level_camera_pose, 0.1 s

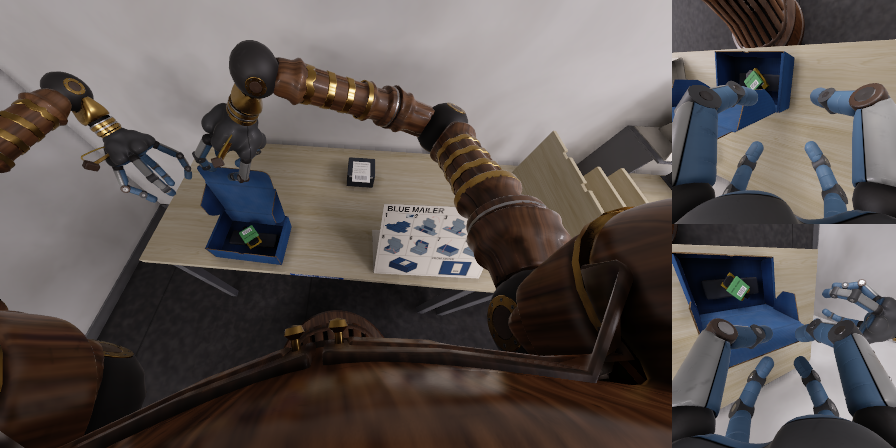R -290 441 432, -54 84 6, -49 -37 79, 49, tips 0 -35 179, 34 0 179, 0 34 179, -35 0 179. L -525 559 455, 38 88 -28, -74 11 -66, 100, tips 0 60 179, 59 0 179, 0 -59 179, -60 0 179. Base. Camera 809, 0 87 49, 100 0 0
R427610358446584506451463579049t500500500i500500500m500500500r500500500 L369640364538588472426511434100t500500500i500500500m500500500r500500500 B500500500

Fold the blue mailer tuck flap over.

R430615365439579504454461579050 L372634368535588469425506434100
